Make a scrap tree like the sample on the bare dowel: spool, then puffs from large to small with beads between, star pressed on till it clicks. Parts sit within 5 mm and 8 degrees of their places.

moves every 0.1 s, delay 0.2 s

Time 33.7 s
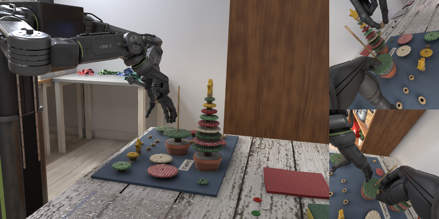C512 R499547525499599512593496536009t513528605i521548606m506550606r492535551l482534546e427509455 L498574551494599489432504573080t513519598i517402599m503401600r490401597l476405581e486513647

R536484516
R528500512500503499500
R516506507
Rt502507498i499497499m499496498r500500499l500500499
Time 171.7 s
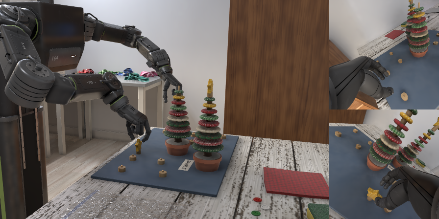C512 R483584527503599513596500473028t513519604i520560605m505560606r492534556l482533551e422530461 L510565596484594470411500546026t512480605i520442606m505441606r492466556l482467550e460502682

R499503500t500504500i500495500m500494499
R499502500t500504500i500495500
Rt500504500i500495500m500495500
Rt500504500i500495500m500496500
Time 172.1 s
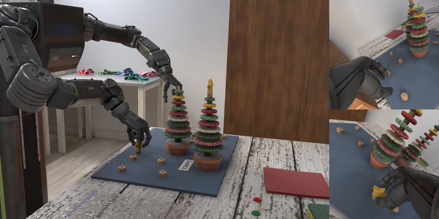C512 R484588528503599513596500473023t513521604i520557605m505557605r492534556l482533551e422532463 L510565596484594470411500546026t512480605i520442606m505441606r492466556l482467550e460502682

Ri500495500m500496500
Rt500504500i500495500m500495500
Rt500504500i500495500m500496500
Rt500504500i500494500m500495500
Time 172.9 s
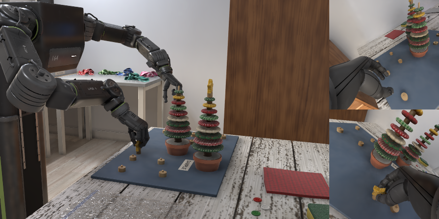C512 R484588528503599513596500473009t513526605i521547606m506548606r492534556l482533550e422532463 L510565596484594470411500546026t512480605i520442606m505441606r492466556l482467550e460502682

Rt503526488i498486494m499487493r500500498l501501498
R499491500t503525489r500500498
R501477500i496486494r500500498l500500498
R505462500r500500498l500500498e511481495
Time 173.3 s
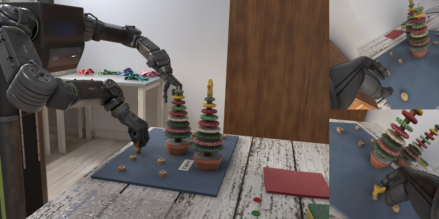C512 R484588528503599513596500473006t513529604i521548605m504548605r492534553l482533548e422532463 L510565596484594470411500546026t512480605i520442606m505441606r492466556l482467550e460502682

R511450501e522466494
R515444502500501500500m503489494r500500498l500500498e530451495
R517441503e532441497
R518440502500501500500e529434500
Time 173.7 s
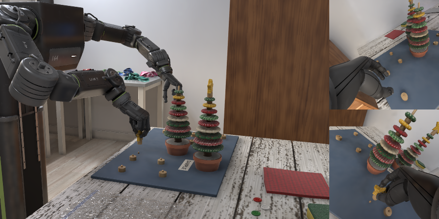C512 R485577528504599513596500473006t513528604i519548605m501546604r492534551l482533546e426526461 L510565596484594470411500546026t512480605i520442606m505441606r492466556l482467550e460502682

R518440502t501526488m500490495r500501498l500501499e524432503
R518440502500501500500e519431505
R518440502e514429510
R519441502e508429512
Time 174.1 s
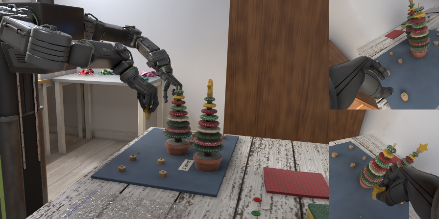C512 R492557529504599513596500472006t514528604i519548605m505547604r492534549l482534544e436505461 L510565596484594470411500546026t512480605i520442606m505441606r492466556l482467550e460502682

R521441502500501500500t500525489r500501499l500501499e504431516
R528450503e505440522
R539464504e511461525
R543483504e516484524
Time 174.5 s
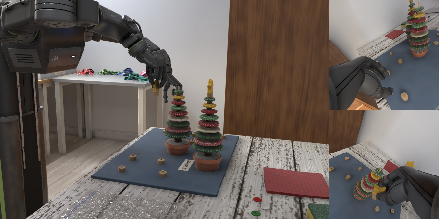C512 R499536530504599513596500471006t514529604i519548605m505547605r492535548l482535543e439480465 L510565596484594470411500546026t512480605i520442606m505441606r492466556l482467550e460502682

R538499503
R525507501
R511506500
R502503499
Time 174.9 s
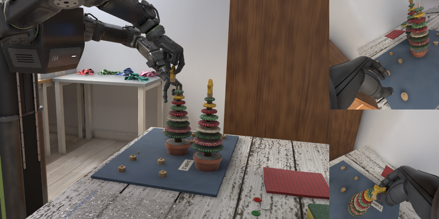C512 R513528532503599513596500470006t513529604i519548605m505547605r492535547l482535543e444470473 L510565596484594470411500546026t512480605i520442606m505441606r492466556l482467550e460502682

hold
hold
Rt499525489m500489494r499501500
hold
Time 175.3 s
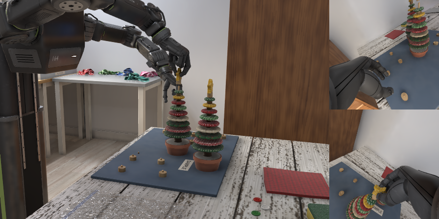C512 R516529532504599513596500470006t513529604i519548605m505547605r492535547l482535543e445472474 L510565596485594470411500546026t512480605i520442606m505441606r492466556l482467550e460502682

hold
hold
hold
R498500499500503500500
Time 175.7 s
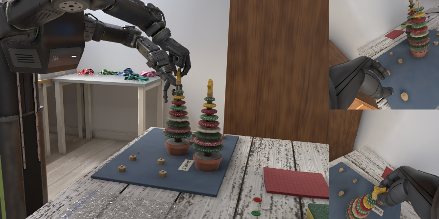C512 R516529532504599513596500470006t511529604i519547605m507548605r491536547l482535543e445472474 L510565596484594470411500546026t512480605i520442606m505441606r492466556l482467550e460502682

R498501499500509500500t505525489i499489495m497486493
R498503499500511500500
R498504499t507525489i498490496m499484492
R498505499
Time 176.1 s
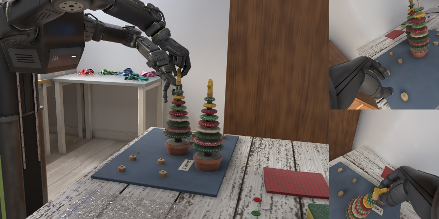C512 R516530532505599512594500467006t508529604i519546605m506550606r491536547l481535543e446472475 L510565596484594470411500546026t512480605i520442606m505441606r492466556l482467550e460502682

R498506499
R498507499i497487494m504488493
R498506499
hold
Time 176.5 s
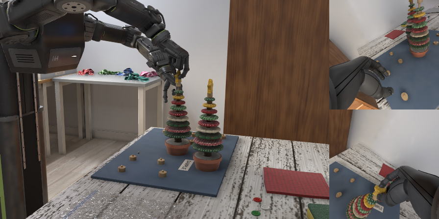C512 R516531532505599512592500460006t512528604i519548606m500546604r491536547l481535543e447472476 L510565596484594470411500546026t512480605i520442606m505441606r492466556l482467550e460502682

Rt502526488i499486494m501489494
hold
hold
R499499500500494500500
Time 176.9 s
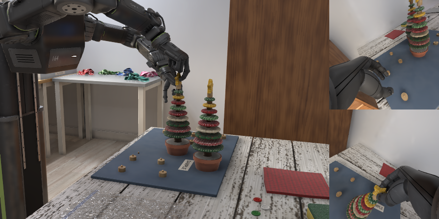C512 R516533532505599512592500461006t513528604i518547605m505547605r491536547l481535543e447473476 L510565596484594470411500546026t512480605i520442606m505441606r492466556l482467550e460502682

R499499500500490500500
R499499499500491500500
Ri498488495
hold
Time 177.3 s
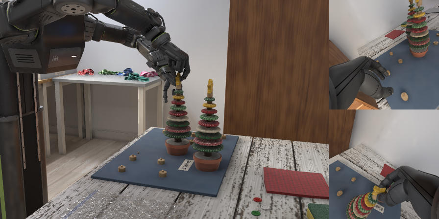C512 R516533532504599512594500466006t512528604i519547605m508547605r491536547l481535543e446474475 L510565596484594470411500546026t512480605i520442606m505441606r492466556l482467550e460502682

hold
hold
R499502500
R498505500
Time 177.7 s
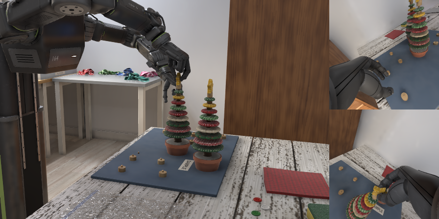C512 R516533532504599512595500470006t512528604i520547605m508548605r491536547l481535543e446474474 L510565596484594470411500546026t512480605i520442606m505441606r492466556l482467550e460502682

R498507499
R498508499
R499510499t504526488m496487493
hold
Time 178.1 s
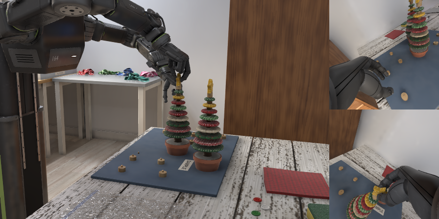C512 R516534532504599512595500469006t512528604i520547605m508548605r491536547l481535543e446475474 L510565596484594470411500546026t512480605i520442606m505441606r492466556l482467550e460502682

hold
R499510498
R498510498m503488495
hold
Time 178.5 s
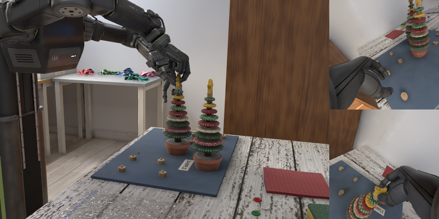C512 R516534532505599512595499470006t510528604i520546605m501548604r491536547l481535543e446475474 L510565596485594470411500546026t512480605i520442606m505441606r492466556l482467550e460502682

R498510498500500501500
R498510498
hold
hold
